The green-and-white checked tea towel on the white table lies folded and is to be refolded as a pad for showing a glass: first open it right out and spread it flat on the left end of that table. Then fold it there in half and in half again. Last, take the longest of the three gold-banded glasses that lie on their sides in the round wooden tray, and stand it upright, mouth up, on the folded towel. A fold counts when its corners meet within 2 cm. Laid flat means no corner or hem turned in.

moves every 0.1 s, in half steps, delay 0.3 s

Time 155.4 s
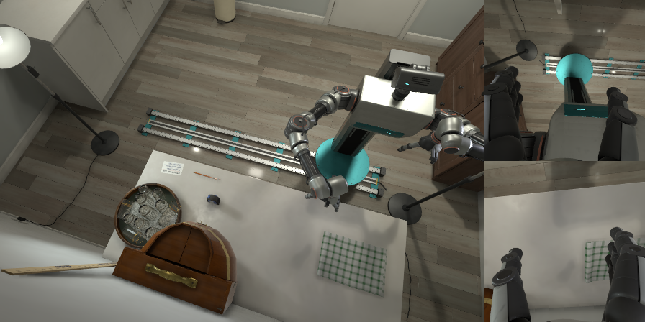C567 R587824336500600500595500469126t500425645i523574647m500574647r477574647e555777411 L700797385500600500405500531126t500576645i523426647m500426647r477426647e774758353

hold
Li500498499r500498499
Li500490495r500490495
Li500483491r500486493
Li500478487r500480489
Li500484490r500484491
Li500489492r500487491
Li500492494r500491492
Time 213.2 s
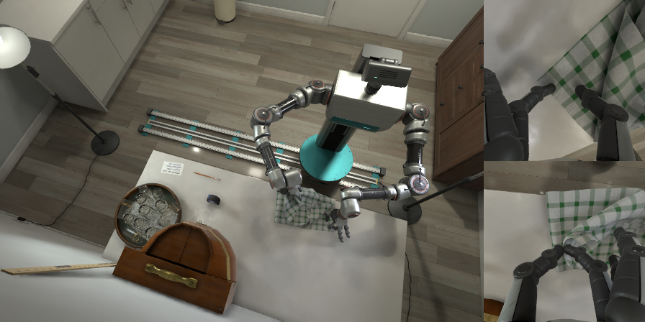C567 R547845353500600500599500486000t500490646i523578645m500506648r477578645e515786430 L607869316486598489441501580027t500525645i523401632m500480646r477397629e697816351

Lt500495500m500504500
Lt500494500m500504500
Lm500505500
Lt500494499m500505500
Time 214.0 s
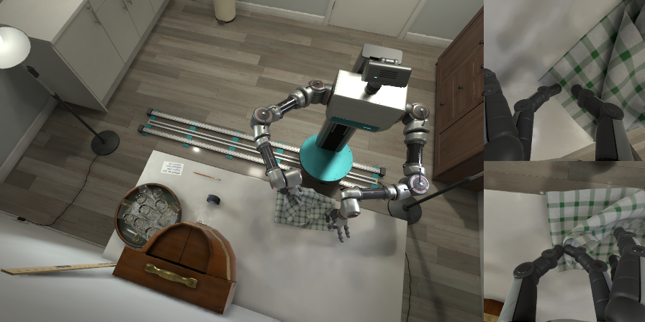C567 R547845353500600500599500486000t500490646i523578645m500506648r477578645e515786430 L607869316486598489441501580011t500518645i523401632m500490647r477397629e696816351

Lt500494500m500505500
Lm500505500
Lt500494500m500505500
Lt500494500
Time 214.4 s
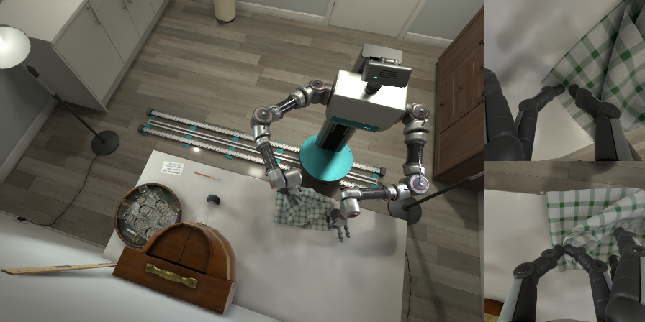C567 R547845353500600500599500486000t500490646i523578645m500506648r477578645e515786430 L607869316486598488441501580003t500515645i523401632m500494647r477397629e696816351

Lt500494500
L503508498t500493499
Lt500493499
L502508496t500492499
Lt500492499
Lt500492496i500497497m500511495
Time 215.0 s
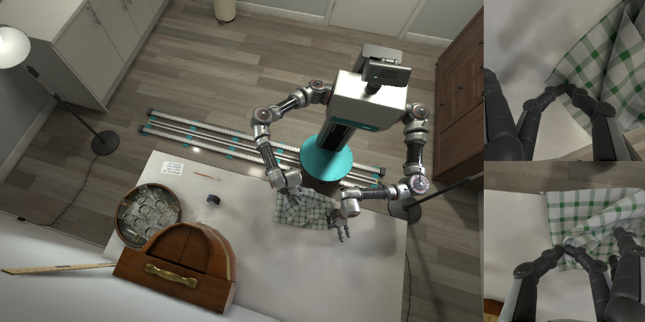C567 R547845353500600500599500486000t500490646i523578645m500506648r477578645e515786430 L608869316486598488441501580000t500510647i523401632m500496648r477397629e697816351

Lt500482490i500499499m500526485r500503503
Lt500474484i500502502m500538473r500506505
L502506499t500471482i500505504m500541468r500508506
Li500506504m500541469r500507505
Lt500473483i500506504r500506505
Li500506504r500507504
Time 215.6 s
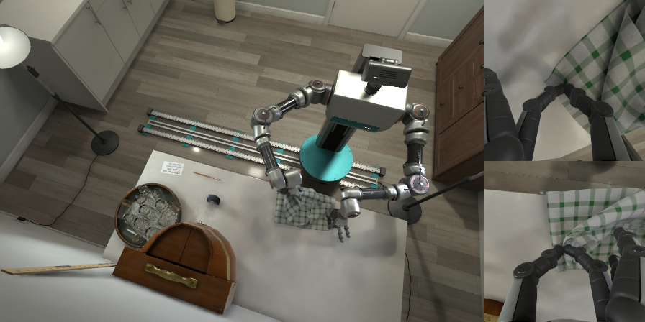C567 R547845353500600500599500486000t500490646i523578645m500506648r477578645e515786430 L608869316486598488441501580000t500507645i523403634m500496648r477401632e697816351

Li500507504r500507504
Li500507504r500507504
Lm500540469r500505503
L500504500502500499500t500484490i500498499m500528481r500500501
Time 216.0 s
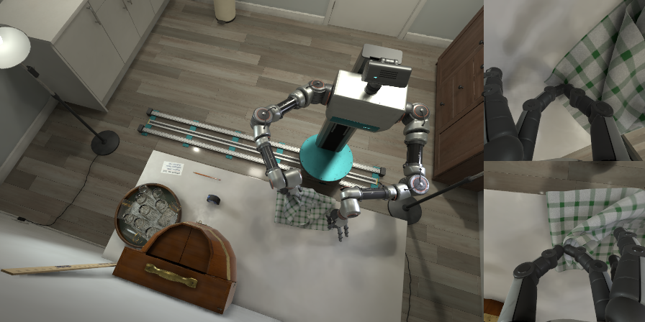C567 R547845353500600500599500486000t500490646i523578645m500506648r477578645e515786430 L608869316487598488441502580000t500507645i523410639m500496648r477410639e697816351

L500502500502502499500t500508498i500489493m500498495r500491494
L495500508t500523500i500484489m500472499r500487491
L492500514t500528500i500485489m500469500r500486489
L493500511t500525501m500472502r500490492
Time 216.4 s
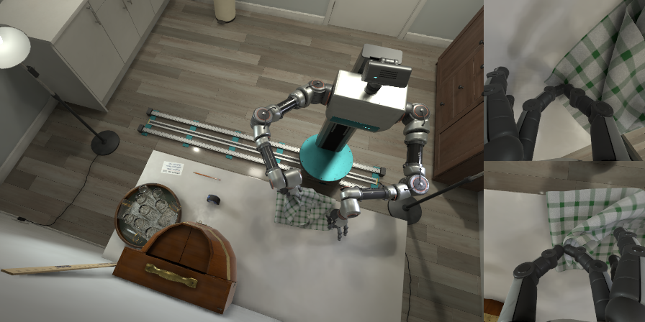C567 R547845353500600500599500486000t500490646i523578645m500506648r477578645e515786430 L608869316487598489441501580000t500507645i523414641m500496647r477413641e696816351

hold
hold
hold
hold
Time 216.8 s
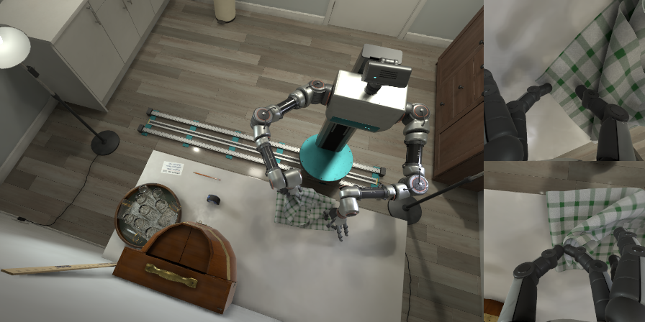C567 R547845353500600500599500486000t500490646i523578645m500506648r477578645e515786430 L607869318487598489441501581042t500530645i523399631m500470647r477400631e696816351

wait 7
L500502500
L500506500
L500506500
L500508500
hold
hold
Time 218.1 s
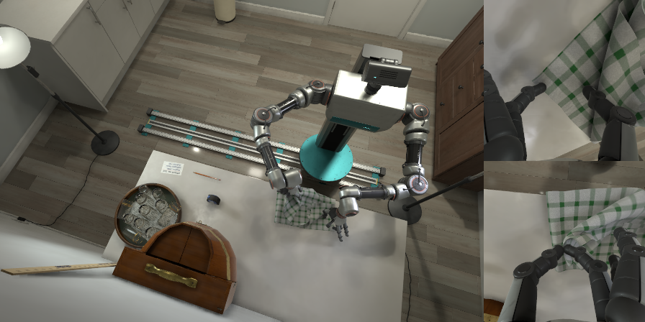C567 R547845353500600500599500486000t500490646i523578645m500506648r477578645e515786430 L606869318487598489441501581055t500537645i523398630m500465647r477398629e696816351

L500508500t500495500m500505500
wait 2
Lt500495500m500505500
Lt500495500m500505500
Lt500495500m500505500
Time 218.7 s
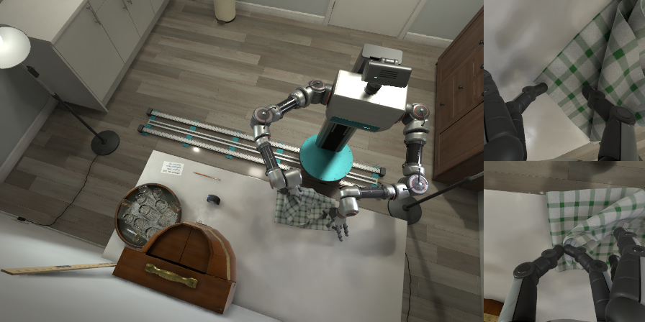C567 R547845353500600500599500486000t500490646i523578645m500506648r477578645e514786430 L606869318486598489441501581050t500536645i523398630m500468647r477398629e696817351

Lt500495500m500505500
Lt500495500m500505500
Lt500495500m500505500
Lt500495500m500505500
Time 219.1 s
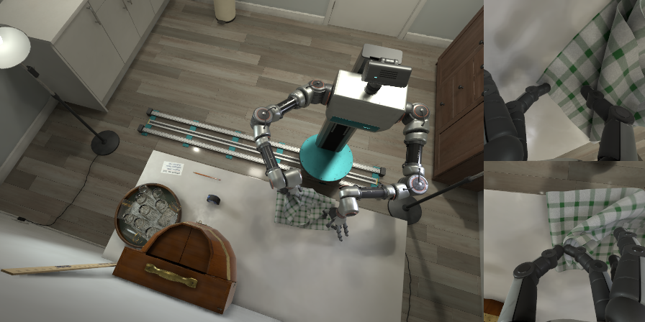C567 R547845353500600500599500486000t500490646i523578645m500506648r477578645e515786430 L606869318486598489441501581044t500534645i523398630m500472647r477398629e696817351

Lt500495500m500505500
Lt500494500m500505500
Lm500505500
Lt500494500m500505500
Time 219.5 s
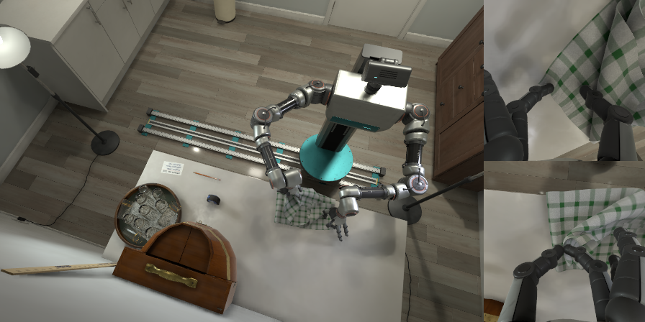C567 R547845353500600500599500486000t500490646i523578645m500506648r477578645e515786430 L606869319486598489441501581037t500532645i523398630m500478647r477398629e696817351

Lm500505500
Lt500494500m500505500
Lm500505500
Lt500494500m500505500
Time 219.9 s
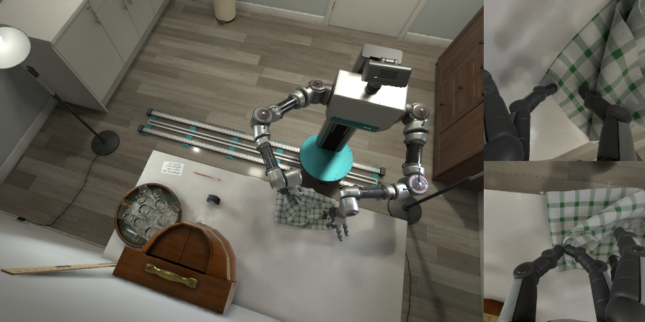C567 R547845353500600500599500486000t500490646i523578645m500506648r477578645e515786430 L606869319486598489441500581029t500530645i523398630m500483647r477398629e696817351

Lt500493499m500505500
Lm500505500
Lt500493499m500506500
Lm500506500
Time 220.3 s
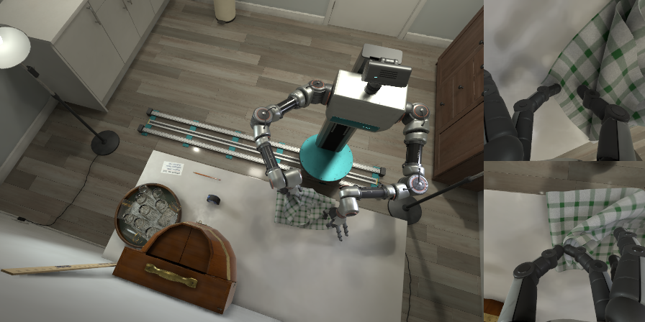C567 R547845353500600500599500486000t500490646i523578645m500506648r477578645e515786430 L606869319486598489441500581022t500528646i523398630m500488647r477398629e696817351

Lt500494500m500506500
Lm500506500
Lt500495500m500505500
Lt500494500
